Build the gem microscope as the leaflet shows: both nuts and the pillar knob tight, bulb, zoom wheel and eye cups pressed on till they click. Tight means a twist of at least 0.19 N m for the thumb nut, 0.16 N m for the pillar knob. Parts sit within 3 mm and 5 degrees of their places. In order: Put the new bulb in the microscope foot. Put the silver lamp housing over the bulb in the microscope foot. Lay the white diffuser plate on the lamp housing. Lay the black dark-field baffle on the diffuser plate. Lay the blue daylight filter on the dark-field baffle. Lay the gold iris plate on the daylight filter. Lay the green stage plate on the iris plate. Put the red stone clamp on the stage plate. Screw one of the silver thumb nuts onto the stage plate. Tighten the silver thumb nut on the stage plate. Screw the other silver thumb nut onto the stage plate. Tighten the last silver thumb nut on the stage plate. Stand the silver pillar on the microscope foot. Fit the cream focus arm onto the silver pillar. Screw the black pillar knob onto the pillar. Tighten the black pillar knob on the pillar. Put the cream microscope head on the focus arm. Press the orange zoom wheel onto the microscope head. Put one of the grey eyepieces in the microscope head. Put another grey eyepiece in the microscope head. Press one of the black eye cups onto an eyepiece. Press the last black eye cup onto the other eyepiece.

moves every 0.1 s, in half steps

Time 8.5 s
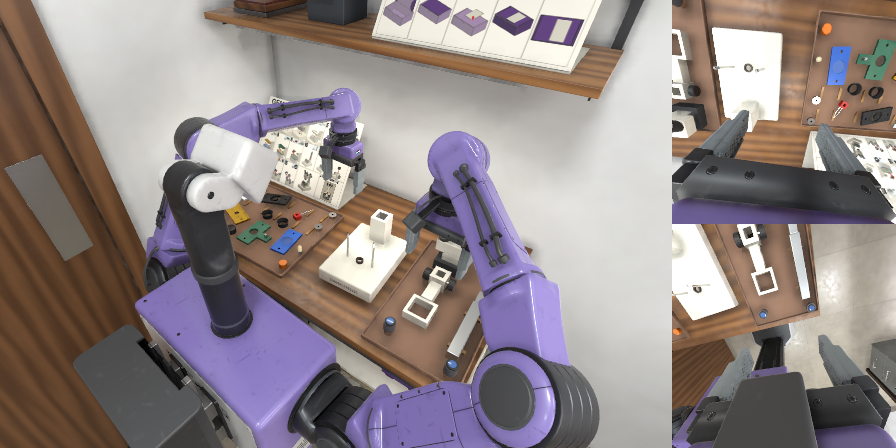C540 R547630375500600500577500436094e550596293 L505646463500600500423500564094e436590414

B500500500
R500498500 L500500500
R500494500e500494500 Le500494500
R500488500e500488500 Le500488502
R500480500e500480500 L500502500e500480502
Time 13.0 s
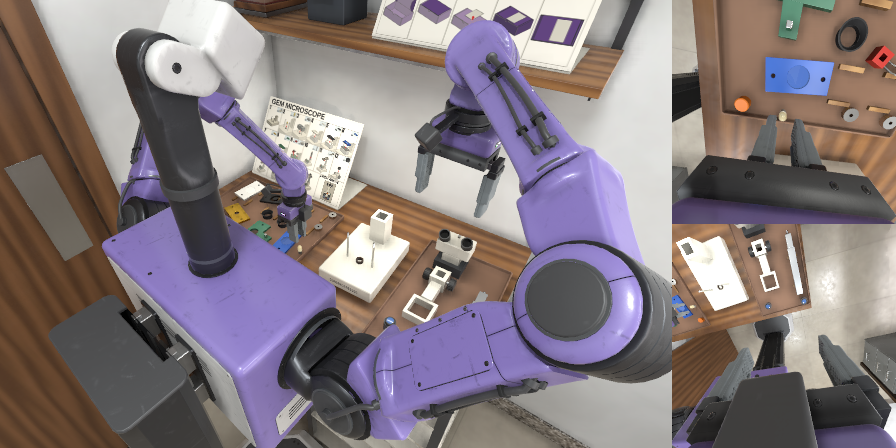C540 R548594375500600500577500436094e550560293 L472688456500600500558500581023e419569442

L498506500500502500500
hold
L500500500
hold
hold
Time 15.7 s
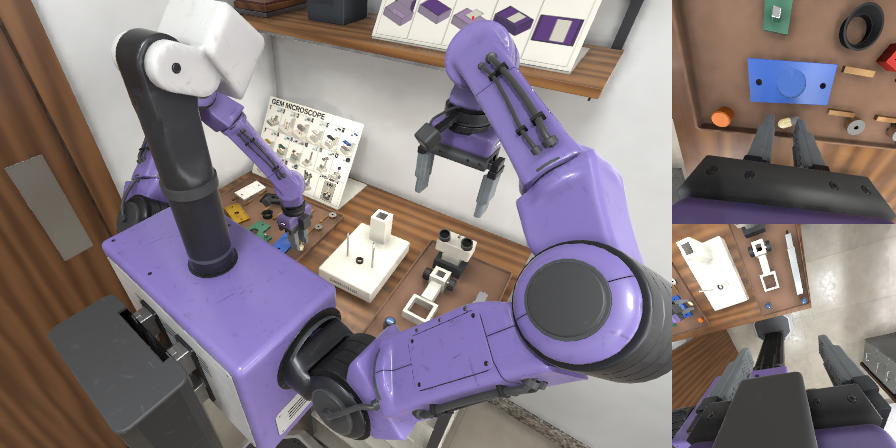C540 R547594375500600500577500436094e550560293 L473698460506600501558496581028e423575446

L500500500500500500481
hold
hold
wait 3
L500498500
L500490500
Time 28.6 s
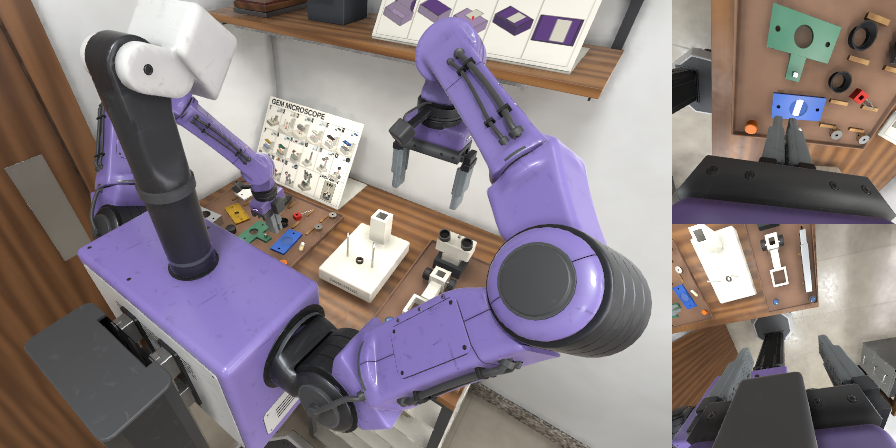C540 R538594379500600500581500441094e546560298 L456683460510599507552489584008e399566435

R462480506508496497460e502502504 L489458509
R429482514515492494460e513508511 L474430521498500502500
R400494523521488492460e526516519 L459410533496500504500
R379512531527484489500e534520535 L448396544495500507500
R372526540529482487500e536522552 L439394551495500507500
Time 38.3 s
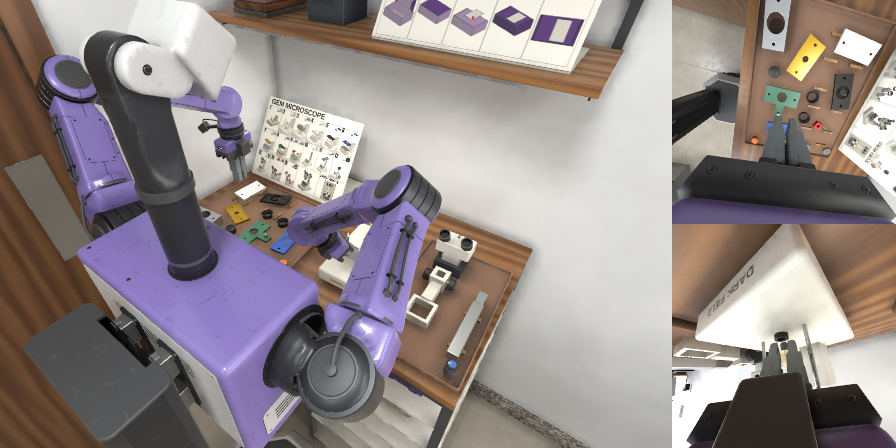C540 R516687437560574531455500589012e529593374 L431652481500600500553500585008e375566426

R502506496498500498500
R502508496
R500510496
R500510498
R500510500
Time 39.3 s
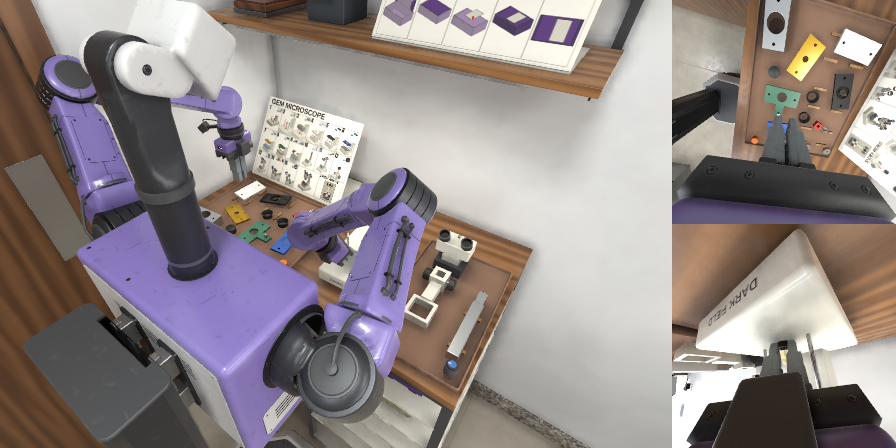C540 R516690436561574530455501589012e528595375 L431652481500600500553500585008e375566426

hold
hold
hold
R500504500
R500502500
R500498500
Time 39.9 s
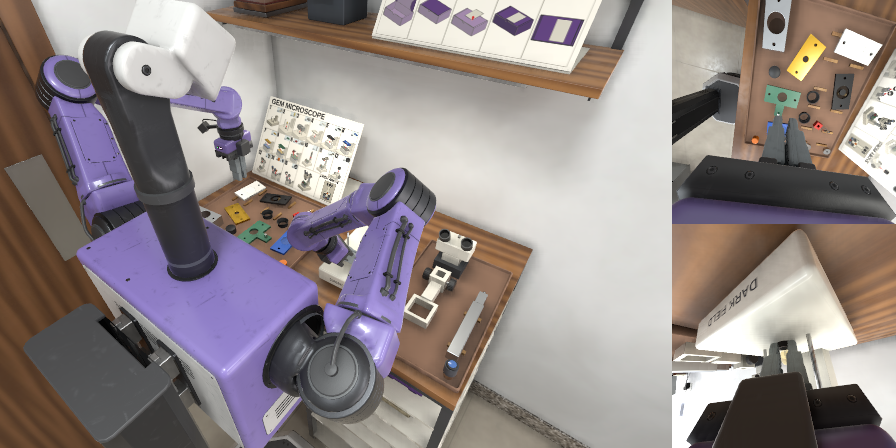C540 R516690436561573530455501589012e528595375 L431652481500600500553500585008e375566426

hold
R500496498
hold
hold
hold
R500496500500500498514
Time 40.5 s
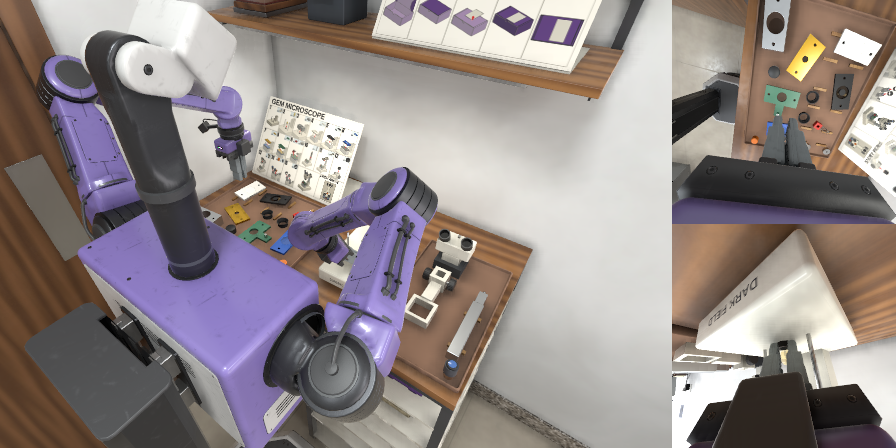C540 R516690436560574530455501589012e528595375 L431652481500600500553500585008e375566426

R500496500500500498510e504504500
hold
R500500498500500500500
R498500498
R494494497
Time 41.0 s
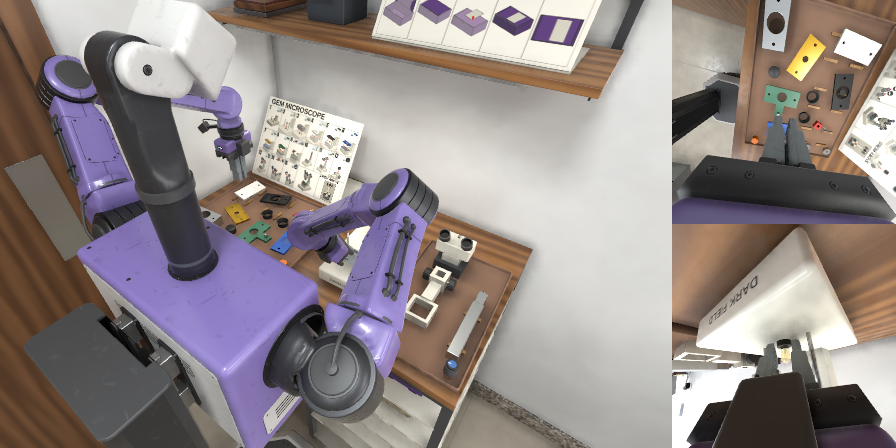C540 R516690436561574530455501589022e529595375 L431652481500600500553500585008e375566426

R485482492
R474466483
R467454471
R467446459
R473448457e498454480
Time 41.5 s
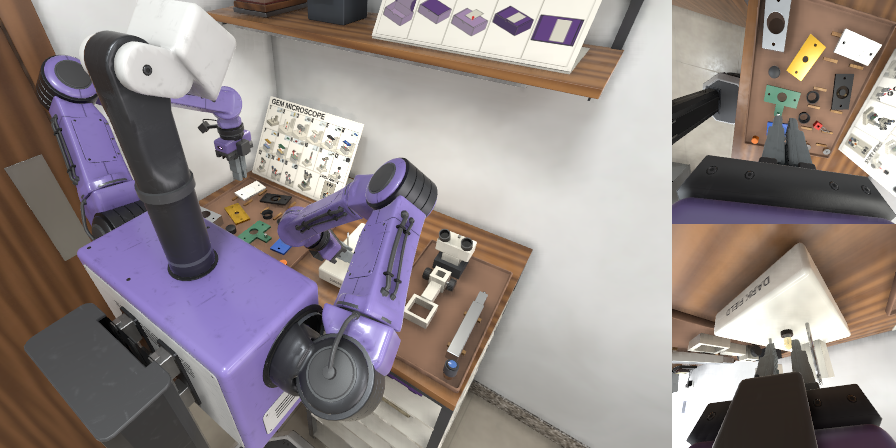C540 R510682431561574530455501589022e527589373 L431652481500600500553500585008e375566426

R480458462
R485470471
R490480483
R495488490
hold
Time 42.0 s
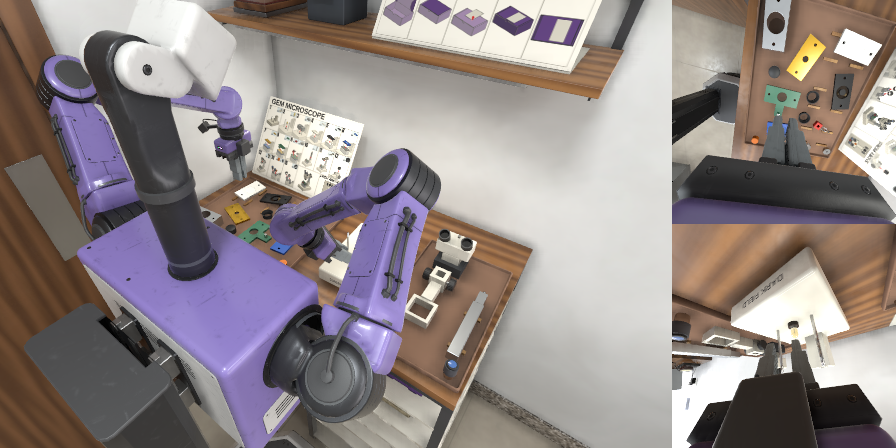C540 R508677427561574530455501589022e527584371 L431652481500600500553500585008e375566426

hold
hold
B500500499
B500500489
B500500471
L504500500 B500500455
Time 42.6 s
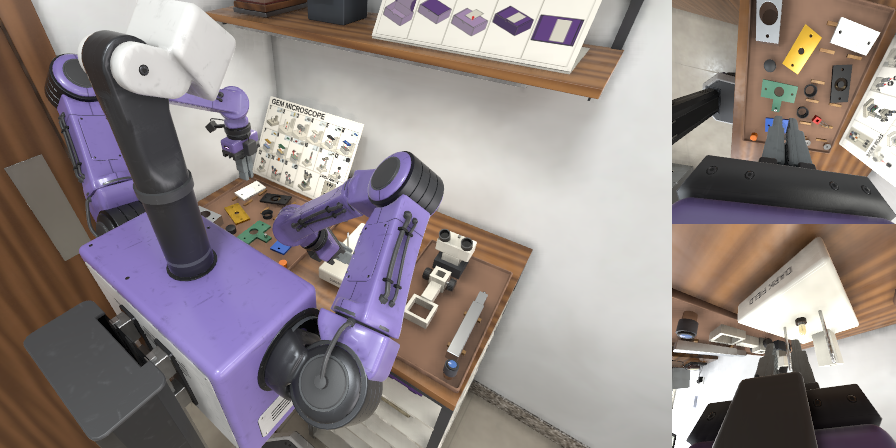C540 R512677423562573527460501591022e528584368 L438652482501600500557500582008e378566428

R506500497 B500500448
B500500453
B500500467
hold
R492498503 L492500501
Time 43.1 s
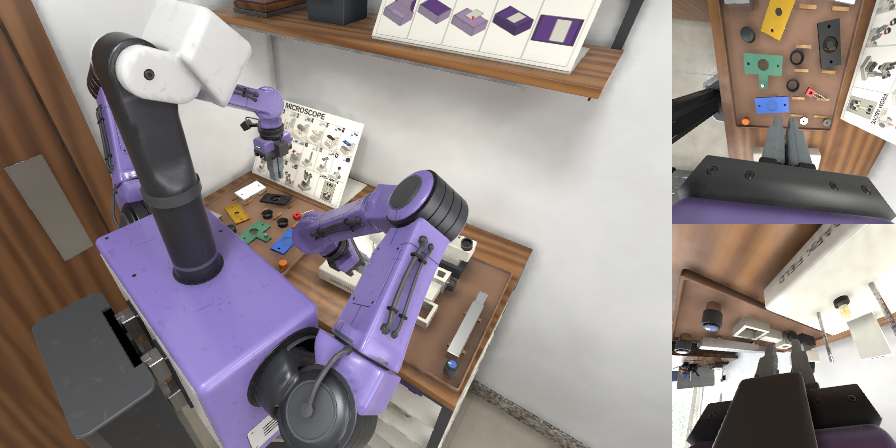C540 R523677414565574519471501596022e532583356 L457652481500600500566500575008e392566437

hold
hold
hold
hold
hold
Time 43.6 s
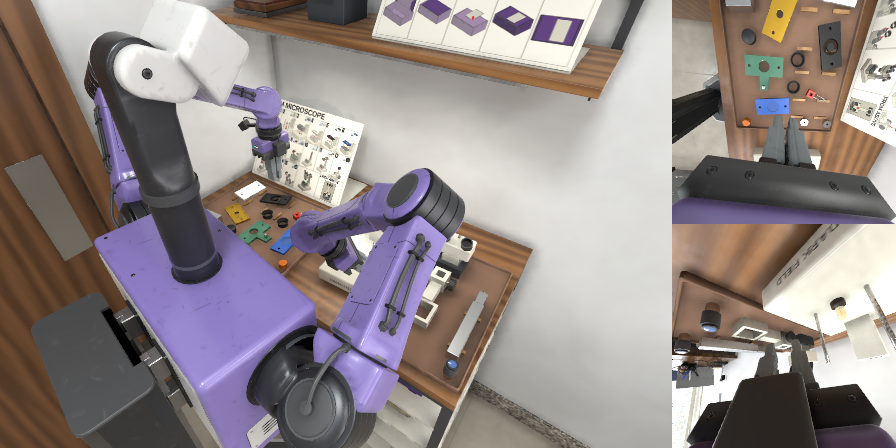C540 R523677414565574519470501595022e532584356 L456652481500600500566500575008e392566436

hold
R509484489503510508500 L482500500498500500540e540456461
R523470473504522516500 L462502504498498500540e581422427
R548462446509542531500 L433514513502494500540e582422421
R566464424513560543500 L409532518504490500520e556450444
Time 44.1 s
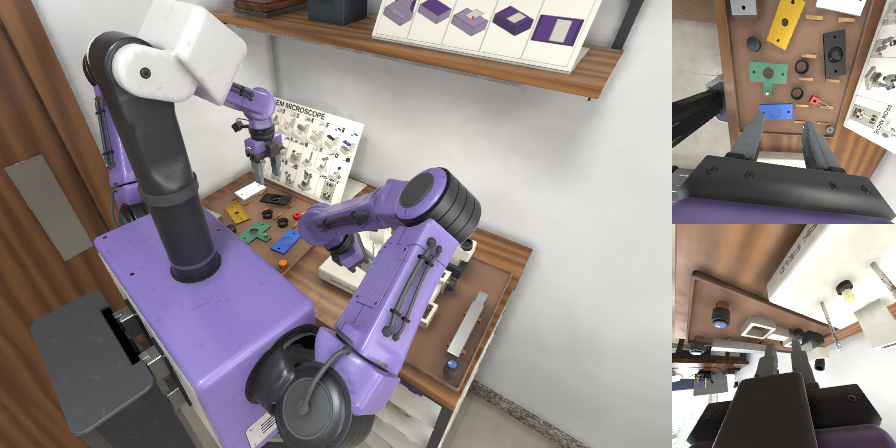C540 R527673410559579513484496599022e536581352 L449653482500600499565501576065e400557429

R577468411514572551500 L390550522504488500500e521480474
R577468411514578555500 L378562523502488500500e500498496
R575468411514580557500 L372568526500488500500e493506509
R577468413514580559500 L374570524500488502500e502508516
R577468411514580557500 L375570520500490502500e513512523
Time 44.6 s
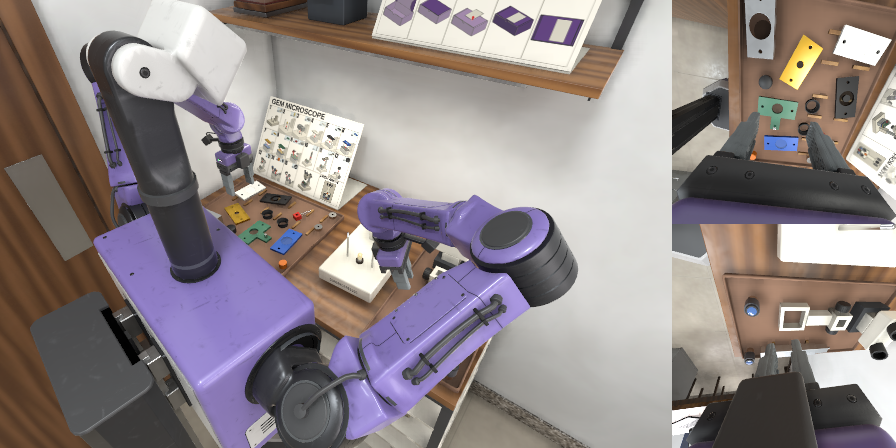C540 R542666393528596499538490592022e555578326 L425666486501600500559500581066e402556427

R575470415514576555500 L377568517500490502500e519516528
R563480429511564547500 L375568520500490502500e518522536
R545492449508550535500 L374568524502488502500e505530542
R527504469504532522500 L378568525502488502500e483536544
R514510484 L388566522502490502500e466540542
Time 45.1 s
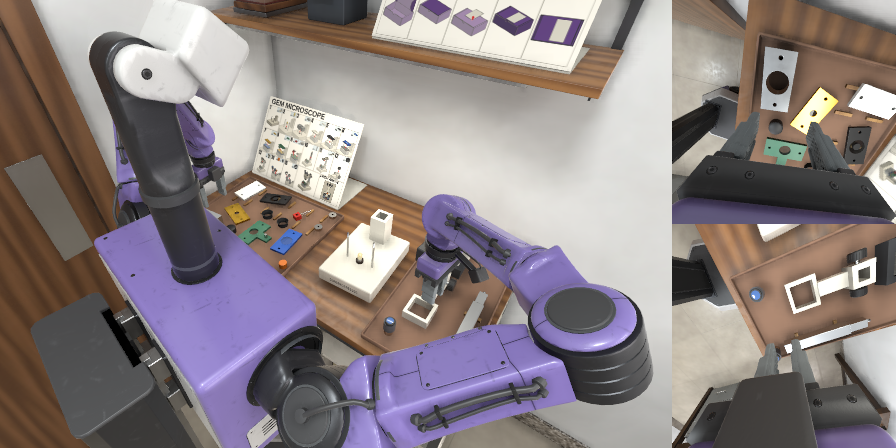C540 R553663381501600500570499571022e563583303 L402679490500600500553500585066e403561434

L415556515
R504504498500502502500 L443546508500496502500
R502502498 L468534503
L484522502500498500500
L494512501
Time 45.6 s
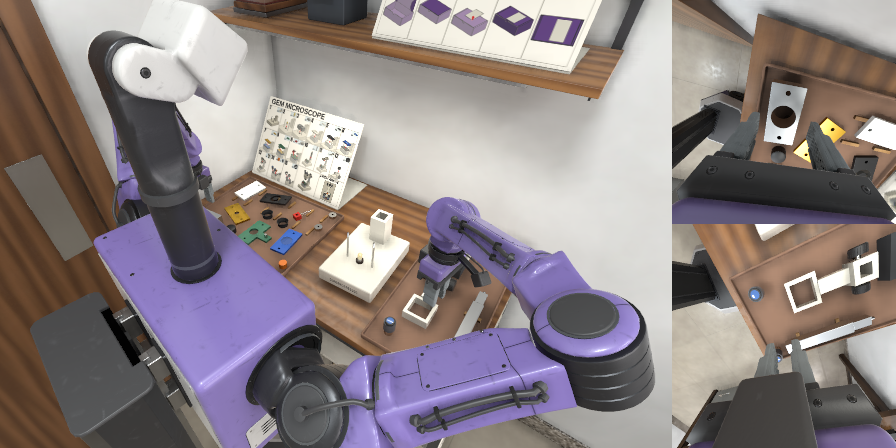C540 R553664381500600500572500570022e564584301 L392687492500600500550500586066e398566439

hold
L500502500
hold
hold
hold
hold
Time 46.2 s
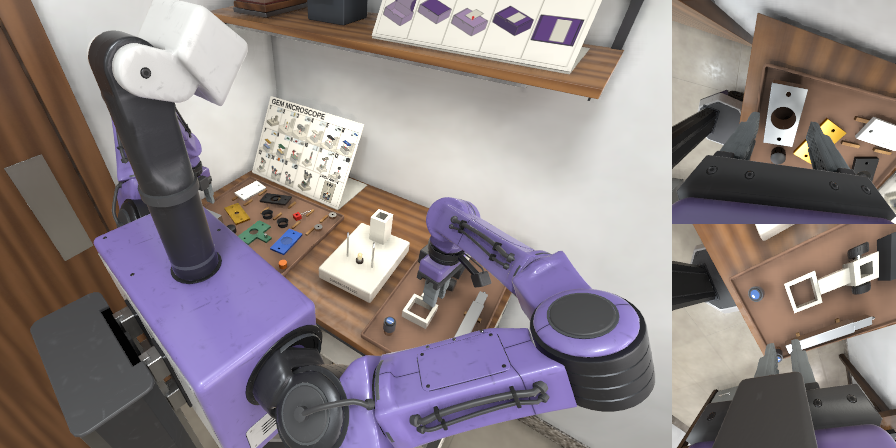C540 R553664381500600500572500570022e564584301 L392688492500600500550500586066e397567440

L502514498
L504530498
L504544498
L502550498
L500546500
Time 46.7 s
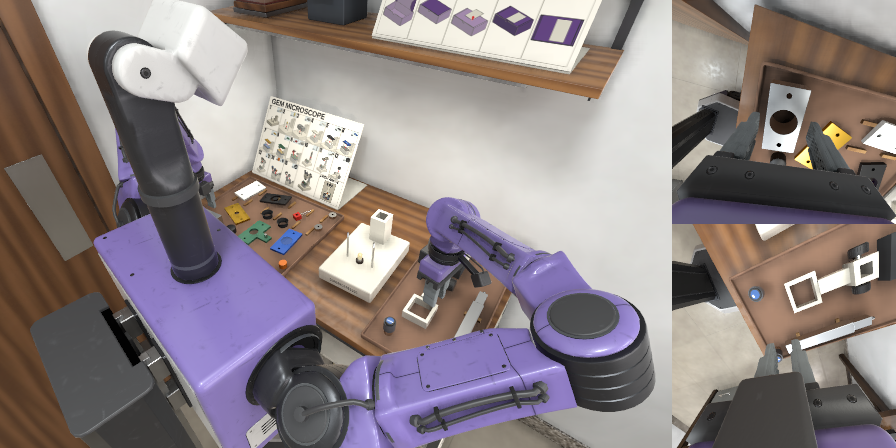C540 R553664381500600500571500570022e564584301 L392693491500600500550500586066e397570442

L500536500
L500524498
L500516498
hold
hold
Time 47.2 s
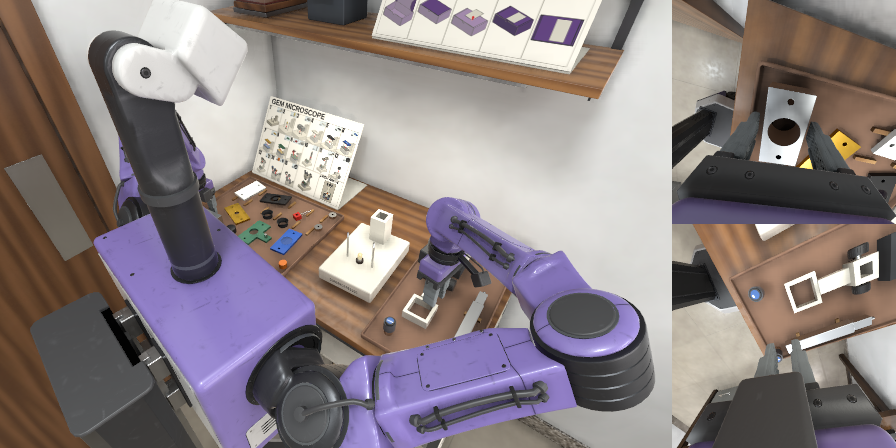C540 R553664381500600500571500570022e564584301 L392699491500600500550500586066e396573445

hold
L500500500500500500460
L500500500500500500460
L500500500500500500460
L500500500500500500490
L500500500500500500490
L500500500500500500490
L500498500
L500490500
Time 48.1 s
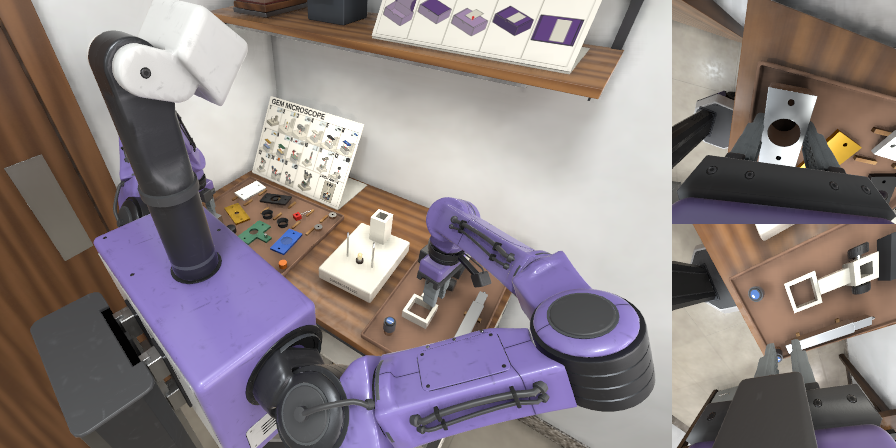C540 R553664381500600500571500570022e564584301 L392699491500600500550500586052e396574445

L500480500
L500462500
L502448498
L502444498
L500450498
